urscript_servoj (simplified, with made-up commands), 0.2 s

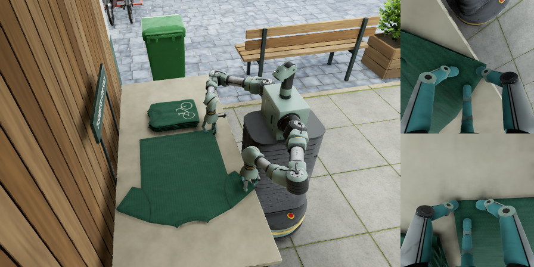R joints 86 44 -89 122 -129 109 165, 414 -185 820, 0 0 -100, 53 85 0, 40, tips 0 -28 147, 24 14 147, -24 14 147. L joints 107 72 -116 141 -123 95 -144, 308 312 821, 0 0 -100, -100 7 0, 39, tips 0 28 147, 24 -14 146, -24 -14 146. Torso joints 256. Base. Camera 694 1316 2117, -10 -75 -65, -99 17 -4
right: servoj([1.4940, 0.7758, -1.5517, 2.1293, -2.2520, 1.9057, 2.8715])
right: rq_move(184)
right: set_thumb([0.000, -0.028, 0.147])
right: set_index([0.024, 0.014, 0.147])
right: set_middle([-0.024, 0.014, 0.147])
left: servoj([1.8759, 1.2516, -2.0298, 2.4672, -2.1488, 1.6667, -2.5105])
left: rq_move(184)
left: set_thumb([0.000, 0.028, 0.147])
left: set_index([0.024, -0.014, 0.146])
left: set_middle([-0.024, -0.014, 0.146])
set_torso([0.256])
set_base([0.000, 0.000, 0.0000])

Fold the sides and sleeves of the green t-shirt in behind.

right: servoj([1.4860, 0.7767, -1.5542, 2.1290, -2.2589, 1.8998, 2.8741])
right: rq_move(183)
left: servoj([1.8627, 1.2498, -2.0338, 2.4676, -2.1608, 1.6557, -2.5007])
left: set_index([0.024, -0.014, 0.147])
left: set_middle([-0.024, -0.014, 0.147])
set_base([0.000, 0.000, -0.0001])
